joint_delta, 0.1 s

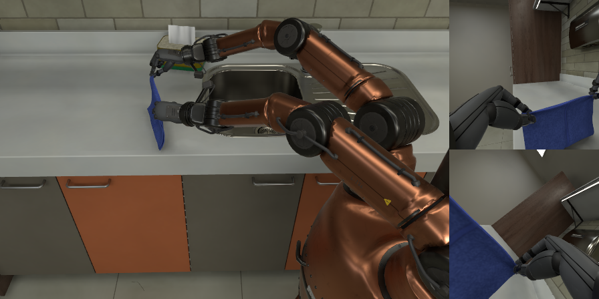R joints 57 55 19 52 -106 -37 60, 608 -608 1051, 65 2 -76, 76 0 65, 0, tips 10 32 105, 14 41 105, 5 38 53, -8 36 47. L joints -58 91 -23 47 68 -21 4, 564 -415 1046, 36 -73 -58, -93 -22 -30, 0, tips 12 -32 106, 14 -44 106, 5 -38 53, -9 -36 47. Torso joints 185. Camera 409 464 1665, -3 -75 -66, -100 3 1

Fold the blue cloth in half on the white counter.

R534493511523468481514501t505521492i504482492m500500500r500500501 L475494515534541483471500t502478491i504520491m500500500r500501500
